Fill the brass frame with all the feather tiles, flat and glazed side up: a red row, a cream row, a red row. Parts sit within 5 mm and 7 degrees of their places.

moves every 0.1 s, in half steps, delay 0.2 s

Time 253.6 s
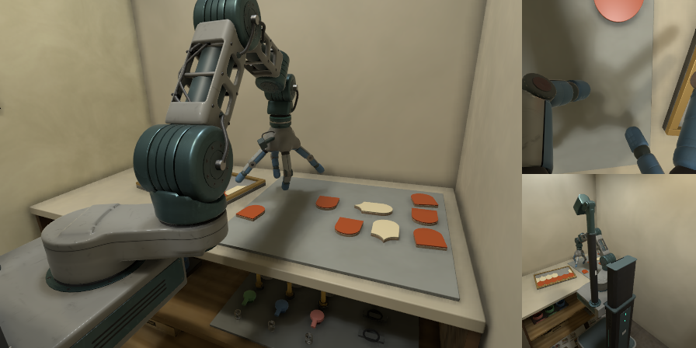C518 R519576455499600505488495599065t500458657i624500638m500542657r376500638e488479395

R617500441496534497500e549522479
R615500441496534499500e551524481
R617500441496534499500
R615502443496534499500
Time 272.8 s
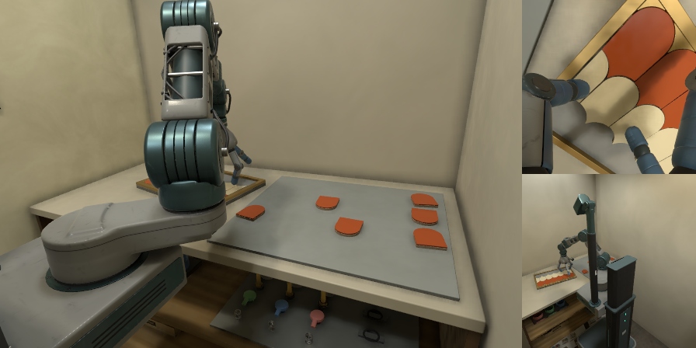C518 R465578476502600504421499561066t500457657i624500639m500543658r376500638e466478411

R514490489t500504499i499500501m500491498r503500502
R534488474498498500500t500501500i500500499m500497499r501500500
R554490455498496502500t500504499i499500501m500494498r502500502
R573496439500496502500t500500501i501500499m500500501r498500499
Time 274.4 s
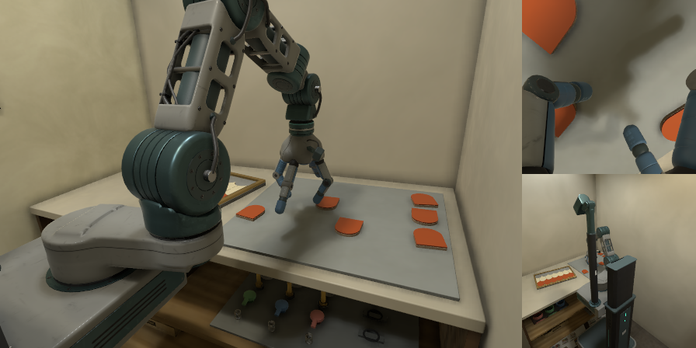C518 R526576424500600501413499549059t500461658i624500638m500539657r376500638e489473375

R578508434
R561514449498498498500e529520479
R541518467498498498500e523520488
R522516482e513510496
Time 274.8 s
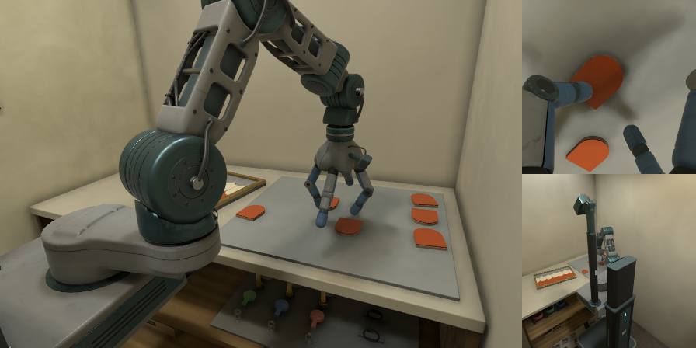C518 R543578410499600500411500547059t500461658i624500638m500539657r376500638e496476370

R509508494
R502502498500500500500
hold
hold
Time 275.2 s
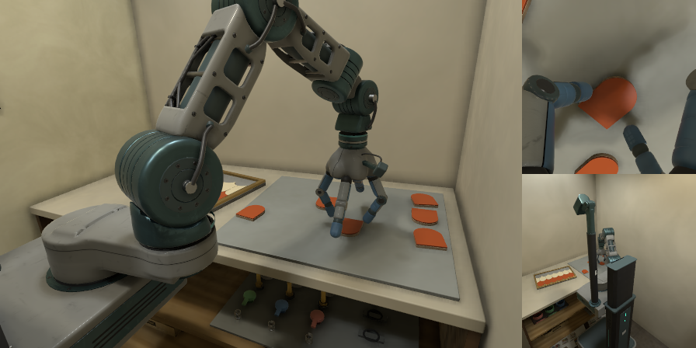C518 R546580408500600500411500546059t500461658i624500638m500539657r376500638e498477369

R498514502
R498528502
R498532500
R500526500
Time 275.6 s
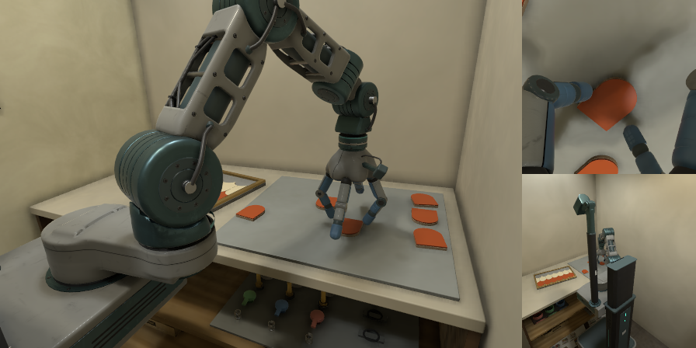C518 R546583408500600500411500546059t500461658i624500638m500539657r376500638e499478370

R500514500
Rt500499500
hold
Rm500501500
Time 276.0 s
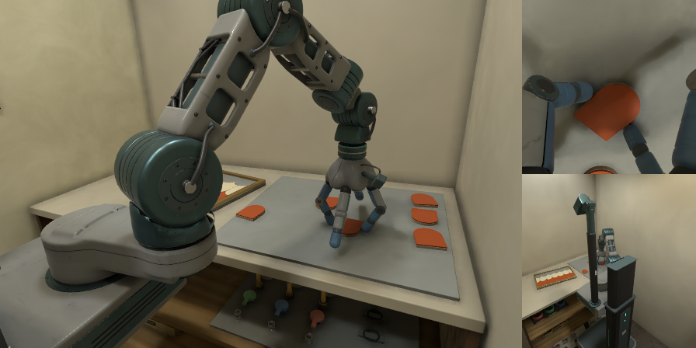C518 R546586408500600500411500546059t500461657i624500638m500539657r376500638e500479371

Rt500504500m500496500
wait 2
Rt500505500m500495500
Rt500505500m500495500
Rt500505500
R498506500t500502499m500498499
Rt500504498i499500501m500493498r501500501
Rt500508497i496500504m500488496r504500504
Rt500509497i493500506m500486496r507500506
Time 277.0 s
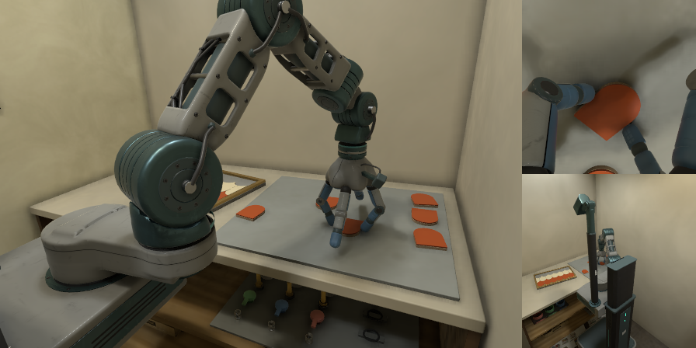C518 R546585408500600500411500546054t500464658i624500638m500537658r376500638e500479371

R500504500500500500500i493500506r507500506
Ri493500506r507500506
Ri493500505r507500505
Ri493500505r507500505
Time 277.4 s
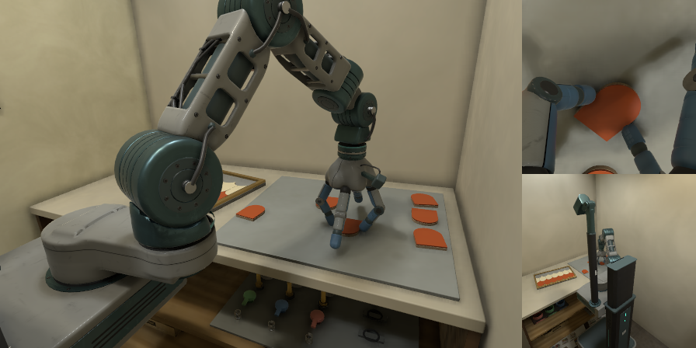C518 R546586408500600500411500546051t500466657i617500644m500536657r383500644e500479371

R500502498i493500505r507500505
R500490500i493500505r507500505
R498474502i493500504r506500504
R490462510i497500502m500487496r503500501
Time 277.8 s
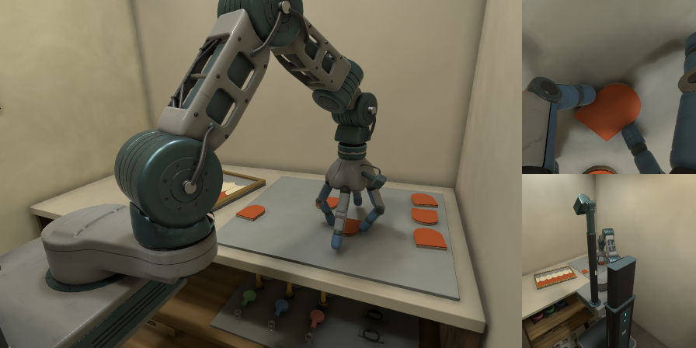C518 R546585408500600500411500546051t500466657i609500650m500536657r391500650e500479370

R477460522r499500499
R459470543500502502500i498500501r501500500
R439482563502504502500i499500500r505500503
R421492582502504502500
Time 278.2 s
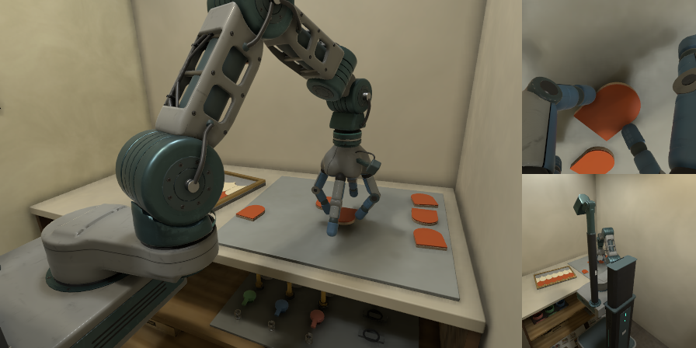C518 R541577413500600500411500546051t500466657i606500652m500536657r394500651e495476371

R411498593502504502500i498500501
R406500596i496500502
R406500594501504504500
R406498594e475508552
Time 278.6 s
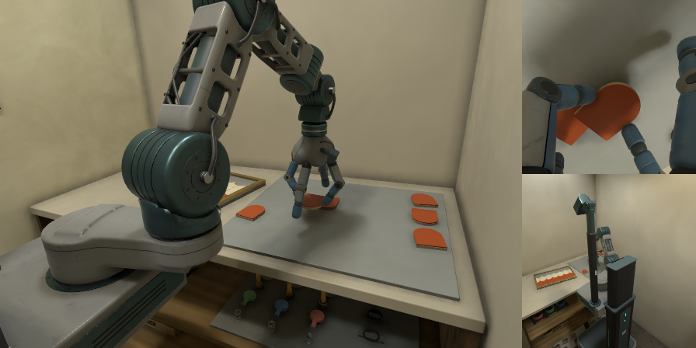C518 R523577432499600501413498549051t500466657i603500653m500536657r399500655e489474380

R408500594502504502500i497500501
R406500594502504502500
R406500596501504504500i497500501
R408500596501504504500
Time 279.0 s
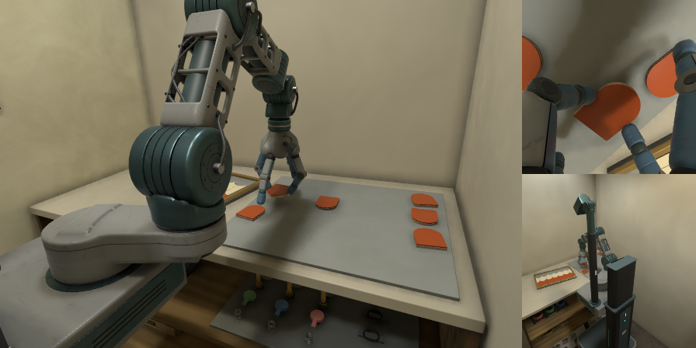C518 R503577452497600502415496552051t500466657i599500655m500536657r399500655e483475392

R408500594504504503500
R406500594504504503500
R406500594
R408500594502504502500e462528570
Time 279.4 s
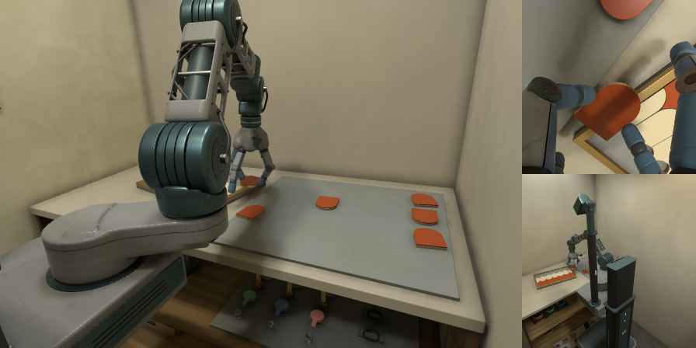C518 R483577472495600503417494555051t500466657i598500656m500536657r399500655e476478407

R408500594504504503500e462534570
R406498594504504503500
R406498594504504503500
R406500596504504503500
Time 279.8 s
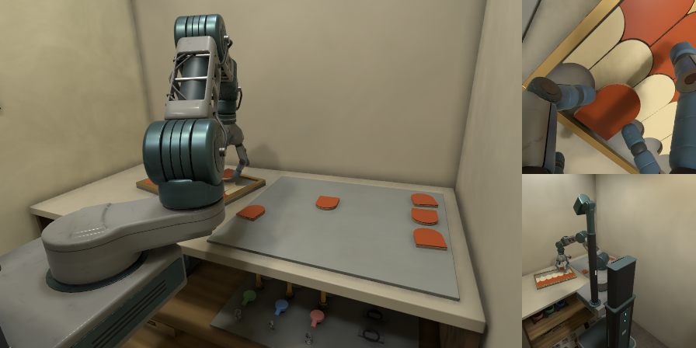C518 R460576495493600504419492558051t500466657i598500656m500536657r399500655e467485423

R408500594504504503500
R408500594
R408502594504504503500
R416506585
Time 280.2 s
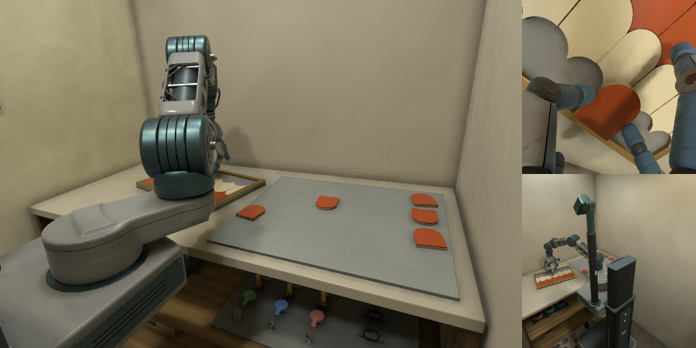C518 R443576513492600505420490559051t500466657i598500656m500536657r399500655e455493441

R429510572
R449514551504502501500
R470516531
R489508514502502500500
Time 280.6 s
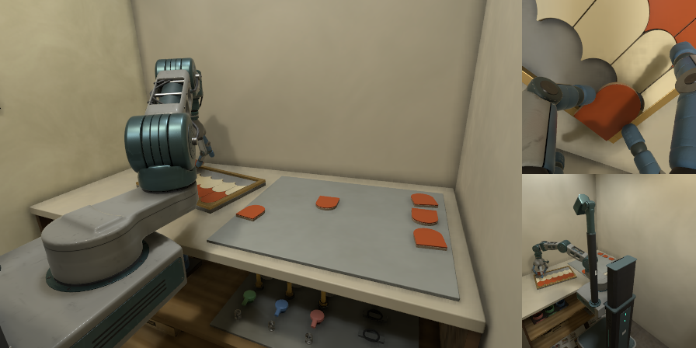C518 R427579529491599506421489561051t500466657i598500656m500536657r399500655e443504454

hold
R500500500
hold
hold
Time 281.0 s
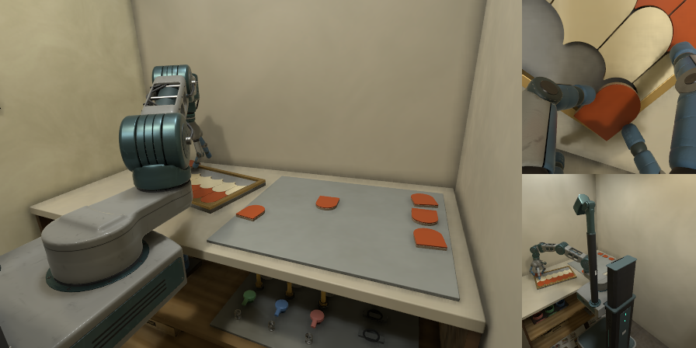C518 R425580530491599507422488561051t500466657i598500656m500536657r399500655e442505456

R498502500500500502500
R496506499
R498508500500500502500
R500510500
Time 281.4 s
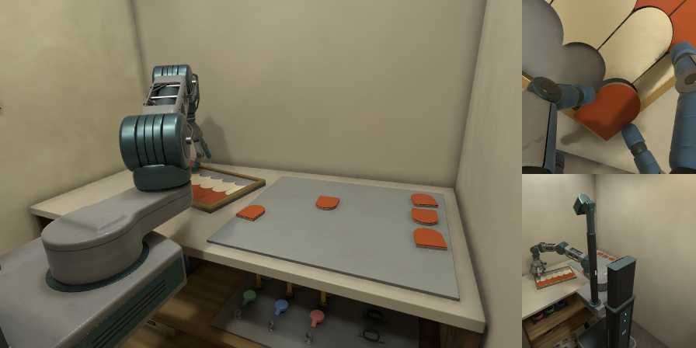C518 R425581530490599507422488561051t500466657i598500656m500536657r399500655e442506456

R504506499
R507502497
R504504499
R502508500
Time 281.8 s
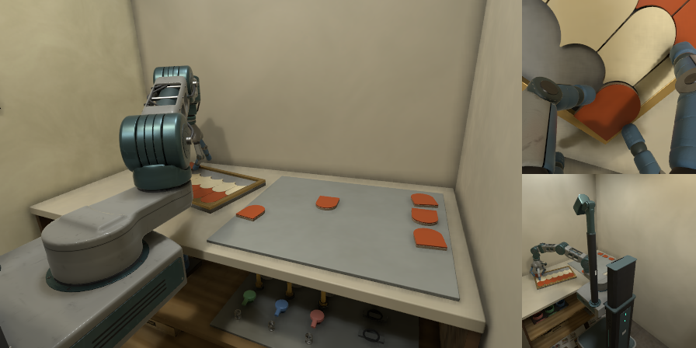C518 R426582530489599507422487562051t500466657i598500656m500536657r399500655e443506456

R500508500
R498504498
R498500498
hold
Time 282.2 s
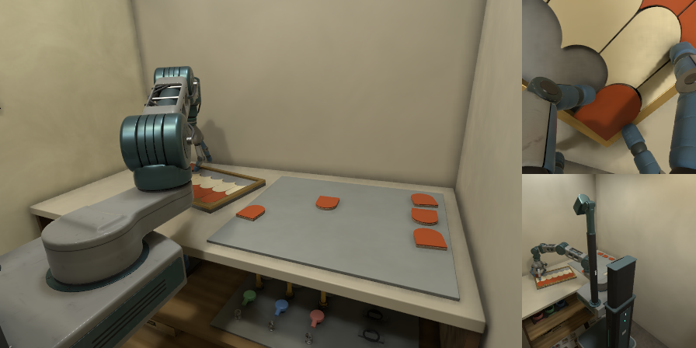C518 R426583530489599507422487562051t500466657i598500656m500536657r399500655e443506456

hold
Rt500503499m500493498
Rt500501500m500501500
Rt500498500m500502500
Rt500496500m500504500
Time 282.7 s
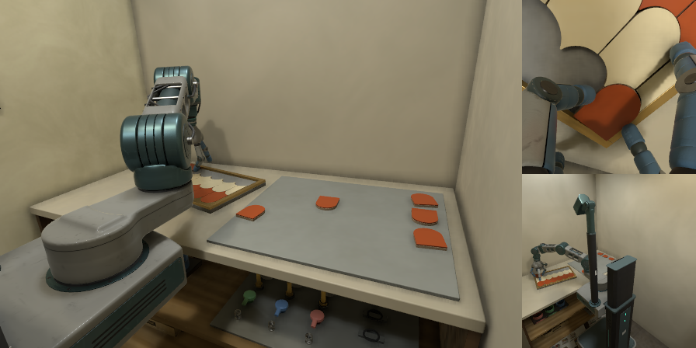C518 R426583530489599507422487562053t500465657i598500656m500537658r399500655e443506456

Rt500493500i508500496m500505500r493500496
Ri517500490r487500492
Rt500495501i518500489r487500491
Rt500496501i517500488r489500492
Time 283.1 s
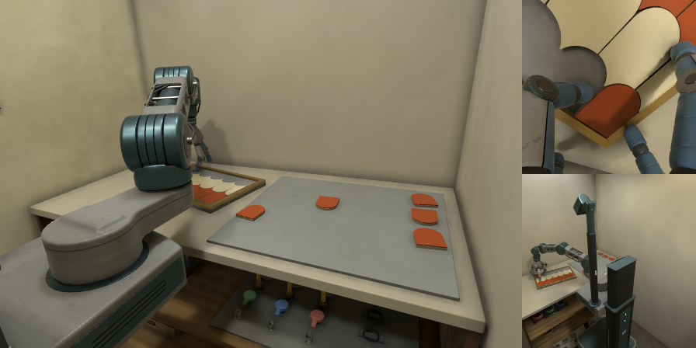C518 R426583530489599507422487561062t500460657i604500653m500541658r394500652e443506456

Rt500496501i512500491r490500493
R500498500i509500493r490500492
R500490500i505500496
R500476500t500498500i503500498r495500496
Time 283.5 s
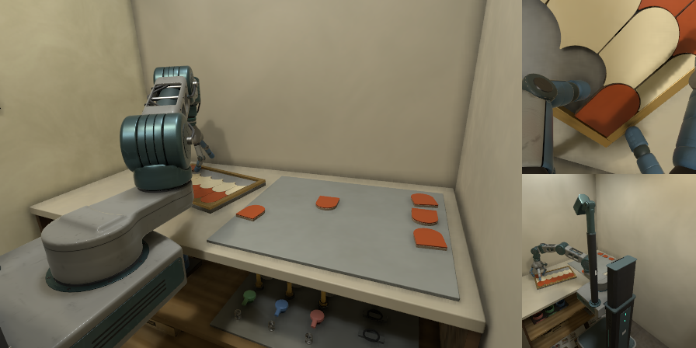C518 R426583530489599507422488562066t500457658i621500641m500542658r381500642e443506456

R507470495t500501500
R519472487500498500500
R540480473t500502500e534478474
R563486457498498500500e550474461
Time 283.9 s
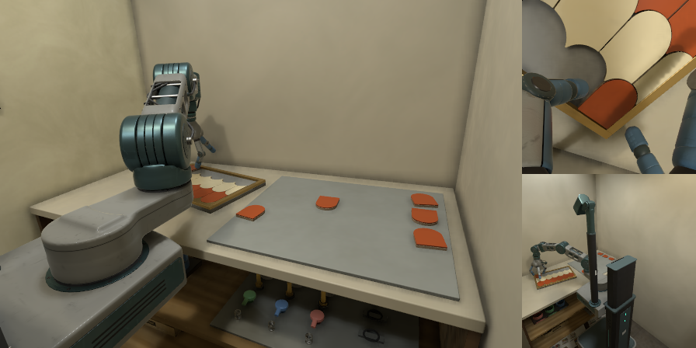C518 R428577528490599507422488561067t500457658i624500638m500542658r376500639e444503454

R587492442498496500500
R603496433498494498500
R610498426
R613500424498496500500
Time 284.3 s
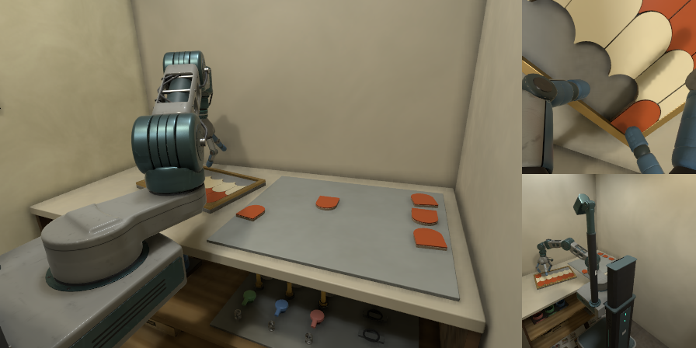C518 R444576518490599506420489559066t500457658i624500638m500542658r376500638e456496444

R613500424498494498500
R611500424496494497500
R611498424496496497500e557484440
R612500426498496498500
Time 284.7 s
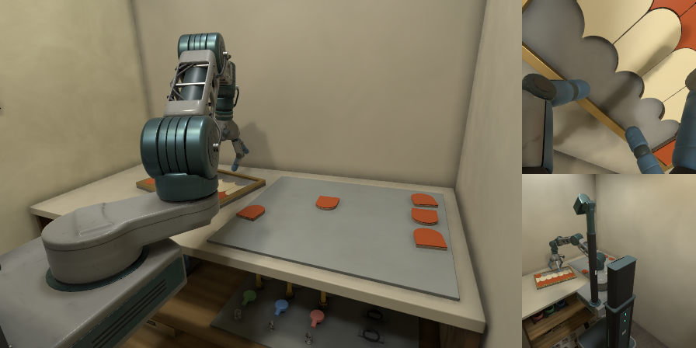C518 R469576501492600505418490556066t500457658i624500638m500542658r376500638e470489429

R613500424498496498500
R611500424496496497500
R611500424496496497500
R612500426498496498500
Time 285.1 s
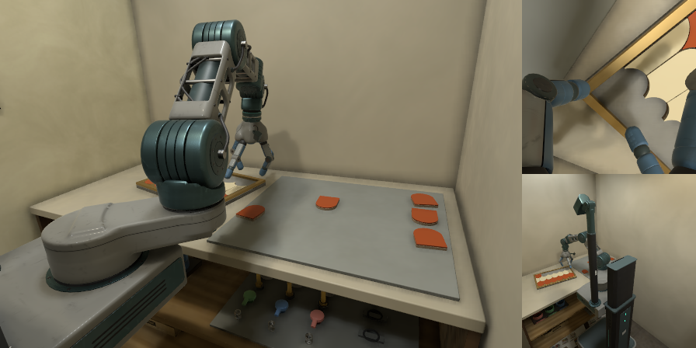C518 R493576485493600504416492553066t500457658i624500638m500542658r376500638e481486417

R615500425498496498500
R613498424498496498500e548506452
R613500424498496498500
R612500426498496498500
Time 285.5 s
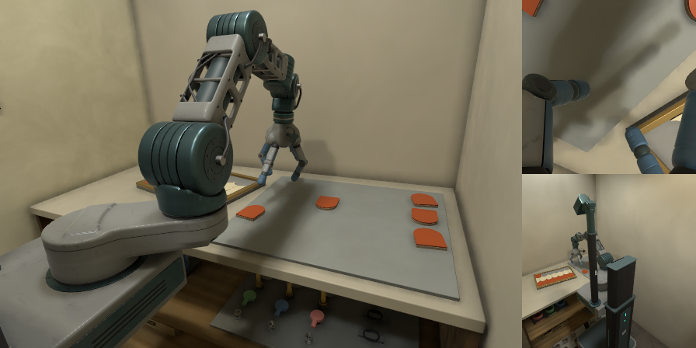C518 R520576467494600503414494550066t500457658i624500638m500542658r376500638e492485406

R610500426496496497500
R610500426499496496500
R613500424499496496500
R613500424498496498500
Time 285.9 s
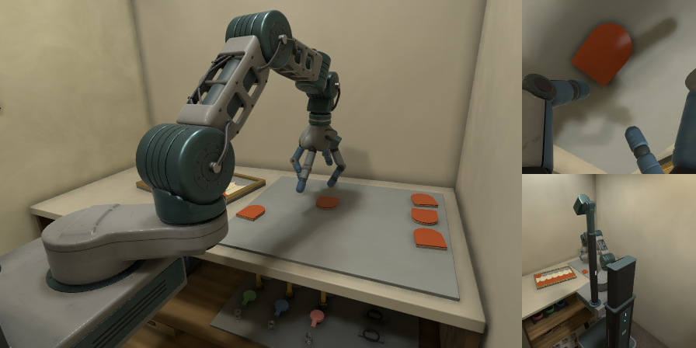C518 R541576453496600502412495547066t500457658i624500638m500542658r376500638e501487398

R612500426498496498500
R610500426499496496500e550536471
R610500426499496496500
R613500424499496496500
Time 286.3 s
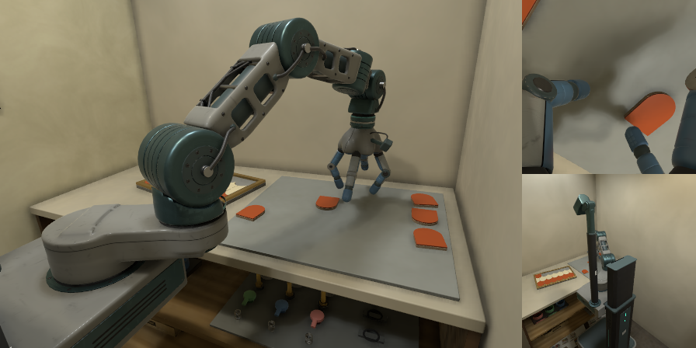C518 R565576436497600501410497544066t500457658i624500638m500542658r376500638e513493391

R607504431499496496500
R594510439499496496500
R572514453
R549520469
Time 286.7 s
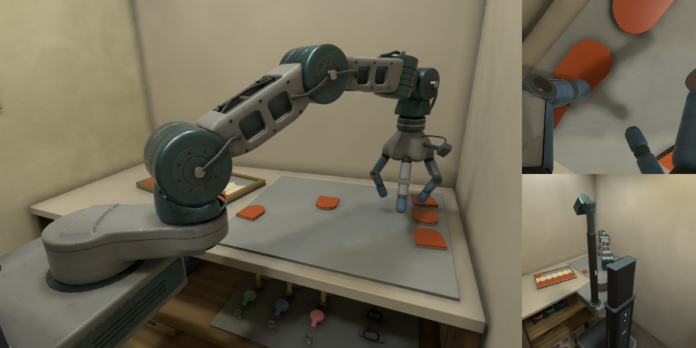C518 R590577419499600500409499541066t500457658i624500638m500542658r376500638e524505388

R527518485
R511508496500498498500
hold
hold
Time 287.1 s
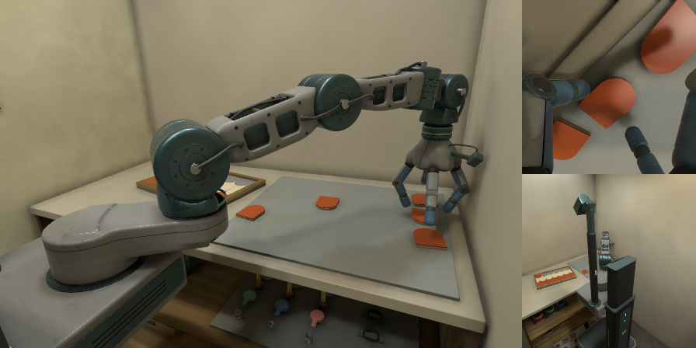C518 R595580416500600500408499540066t500457658i624500638m500542658r376500638e528514388

hold
hold
R500514500t500501500m500499500
R498528502t500505499i499500501m500494499r501500501
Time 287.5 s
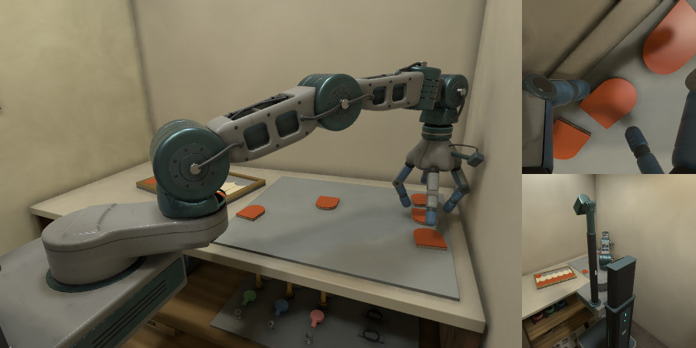C518 R595580416500600500408500540066t500457658i624500638m500542658r376500638e528513389

R500532502t500501500i500500499m500499500r500500499
R500526500t500504499i499500500m500494499r501500500
R500516500t500500501i501500499m500500501r499500499
Rt500501500
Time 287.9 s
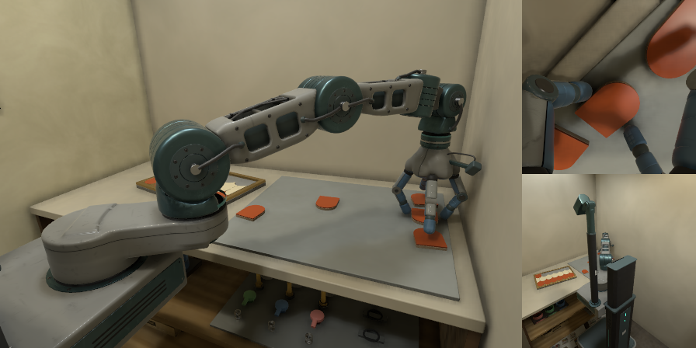C518 R595586416500600500408500540060t500460657i623500639m500539657r377500639e528515388

Rm500501500
Rm500501500
Rt500505500m500495500
Rm500495500
hold
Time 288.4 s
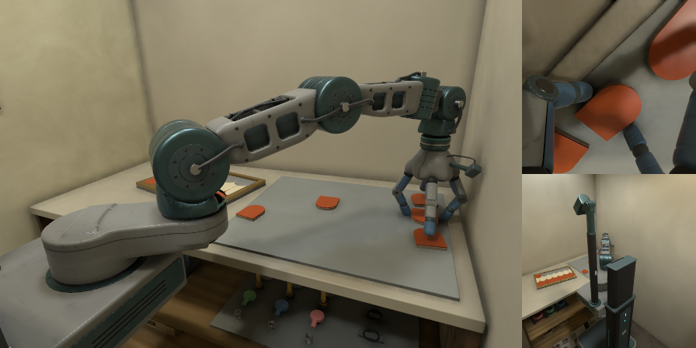C518 R595585416500600500408500540059t500461657i624500638m500539657r376500638e528515388

Rt500505500m500494500
Rt500505500
Rm500494500
Rt500503499m500496499
Rt500505498i497500503m500491497r503500503
Rt500508496i493500506m500486495r507500506
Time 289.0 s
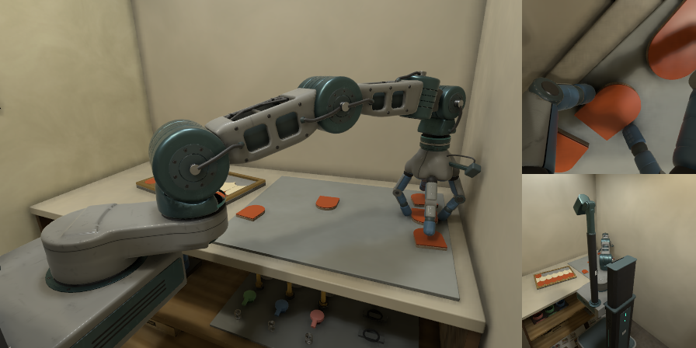C518 R595585416500600501408500540053t500465658i624500638m500538658r376500638e528515388

Rt500509497m500485495
Ri493500506r507500506
Ri493500505r507500505
Ri493500505r507500505
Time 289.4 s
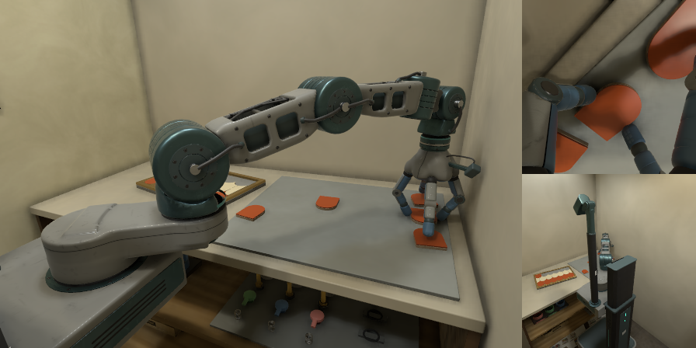C518 R594585417500600501408500540051t500466657i618500643m500537657r382500643e528515388

Ri493500505r507500505
R500502500i493500505r507500505
R500490500i493500505r507500505
R500476500i493500504r507500504
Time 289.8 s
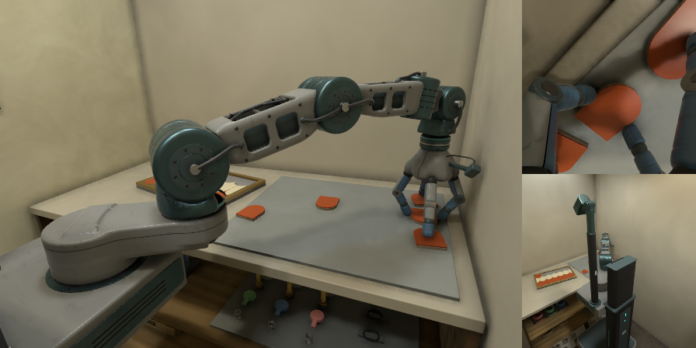C518 R594585417500600501408500540051t500466657i610500649m500537657r390500649e528515388

R488462508498502500500i496500502r503500502
R472458517e482462500
R446468534498504498500i497500501r502500501
R421482548498506498500i496500502r501500500
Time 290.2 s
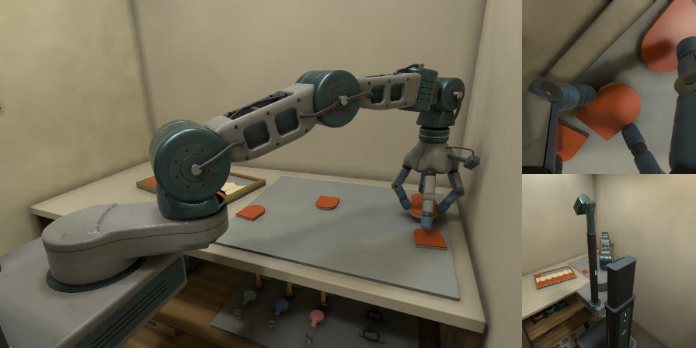C518 R592579418500600500409500541051t500466657i604500653m500536657r395500653e526510389

R398492562498506498500
R388496570498506498500i495500502r501500500
R384498571498506498500r504500502e435452518
R382498573498506498500e437464520
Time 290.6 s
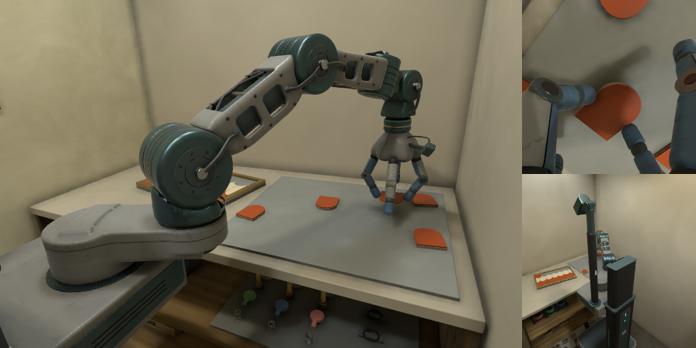C518 R572577431503600499411503545051t500466657i600500655m500536657r397500653e514494390

R382498573498508500500r505500502
R384500573498508500500
R384500573498506500500
R382500573498506498500
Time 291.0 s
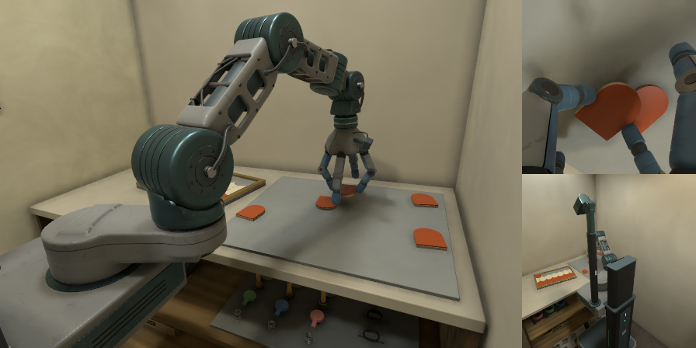C518 R547577446505600497414506550051t500466657i597500656m500536657r402500655e500487396

R384498573498508498500
R384500573498506500500e449498543
R384500573498506500500e449504543
R382500573498508498500e446506548
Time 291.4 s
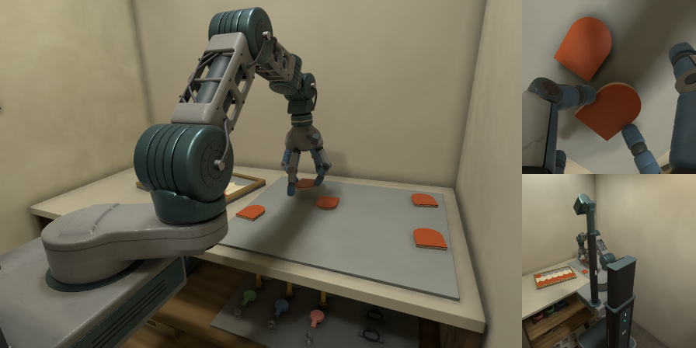C518 R522577462506600496416508554051t500466657i597500656m500536657r403500656e488485405

R381498575498508498500e445508554
R386500571496506497500e444510558
R397504566498504500500e450514555
R410510556498504500500e456516546
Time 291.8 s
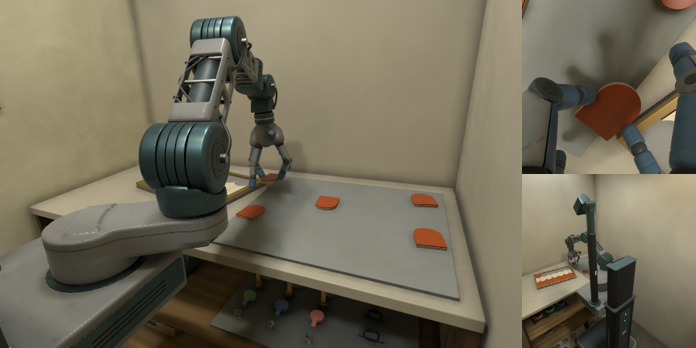C518 R497577477508599493420511559051t500466657i597500656m500536657r403500656e476486416

R437514539498504500500e470520537
R461516523
R484512511
R495504503502500500500
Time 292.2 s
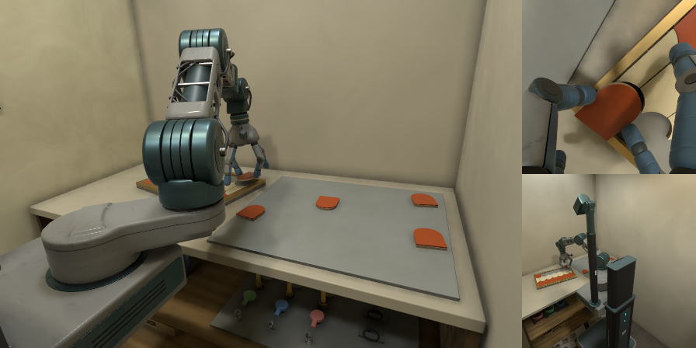C518 R482579486509599492422512561051t500466657i597500656m500536657r403500656e469490425

hold
hold
hold
hold
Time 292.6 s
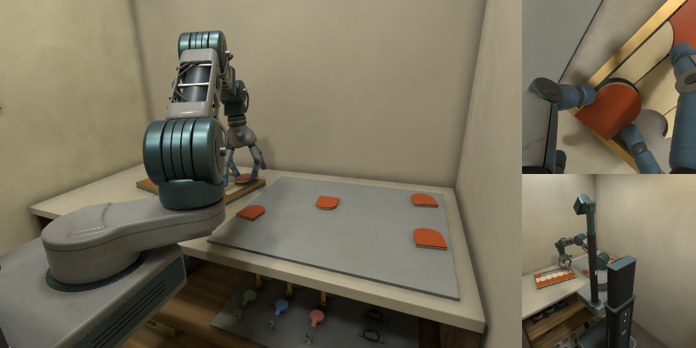C518 R482580487508599492422511561051t500466657i597500656m500536657r403500656e469490425

R503502496498500498500
R505504495
R503508496
R500510498
R498506502
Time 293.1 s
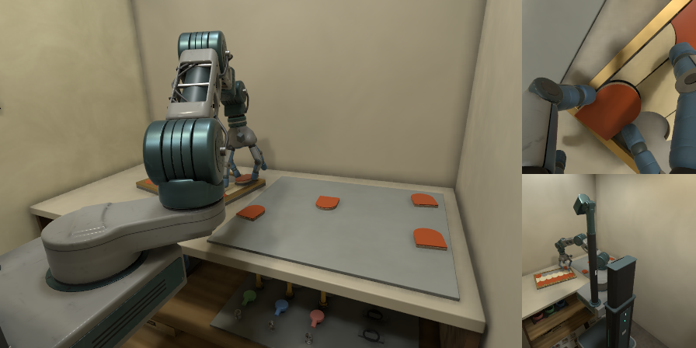C518 R482581486509599492422513561051t500466657i597500656m500536657r403500656e469490425

R495502505
R497504504
R500510500
R500508498
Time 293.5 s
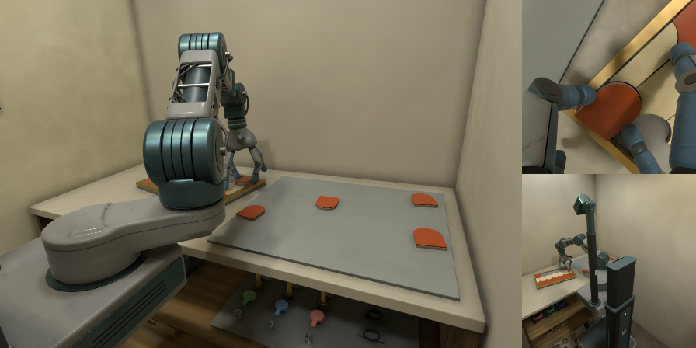C518 R482582487510599492422513561051t500466657i597500656m500536657r403500656e469491426

hold
hold
R500500498
hold
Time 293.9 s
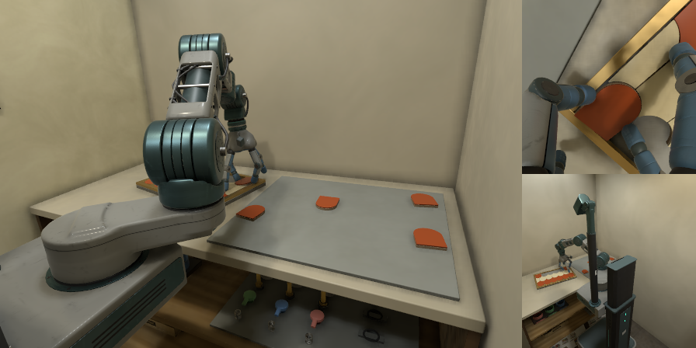C518 R482583486509599492422512561051t500466657i597500656m500536657r403500656e469491426

hold
Rt500506498m500490497
Rt500502499m500497499
Rt500499500m500501500
Rt500497500m500503500
Rt500495500m500505500
Rt500492500i512500493m500508500r488500493
Rt500494500i518500490m500508500r485500492
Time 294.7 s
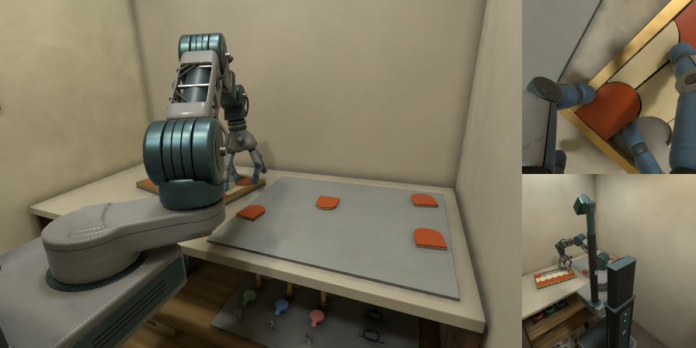C518 R482583486509599492422512561056t500463657i597500656m500538657r403500656e469491425

Rm500507500r480500488
Ri517500488m500506500r484500489
R500498500r488500491
R500494500i509500493r492500493
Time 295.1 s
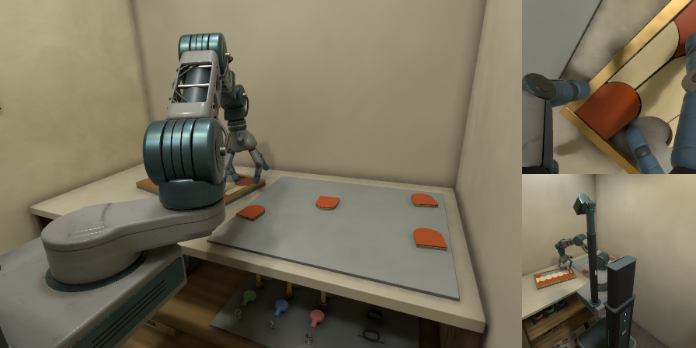C518 R482583486509599492422512561069t500457657i617500644m500545657r382500644e469491425

R500484500i505500496m500499501
R502474498m500496500
R512472492500498502500i501500499
R526474483500496502500m500497500
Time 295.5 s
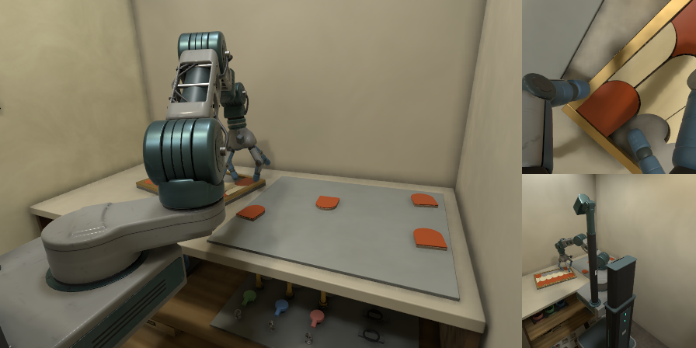C518 R482580486509599492422512561069t500457657i624500639m500546657r377500639e469490425

R550482463502494502500m500498500
R572490445504492503500
R593496429503490505500
R605498421503488505500
